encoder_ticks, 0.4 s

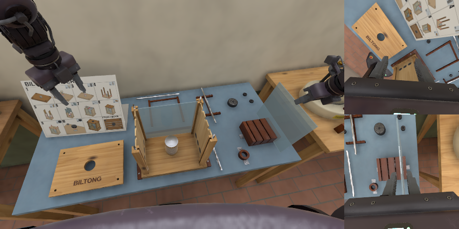R joints 118 86 -119 86 -69 4 -96, 494 -544 278, 34 3 -94, 11 -99 1, 22. L joints 138 44 -137 99 -75 31 -169, 496 290 374, 0 0 -100, 82 -57 0, 59. Torso joints 762. Base. Head -4 54. Camera 128 -7 743, 58 -4 -81, -7 -100 0
3385,3024,696,3023,1265,2090,957,22,3622,2545,487,3177,1198,2396,124,59,762,0,0,2048,2003,2662

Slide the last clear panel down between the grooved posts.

3327,2995,675,3000,1346,2103,969,22,3622,2545,487,3178,1198,2396,125,59,762,0,0,2048,2004,2662
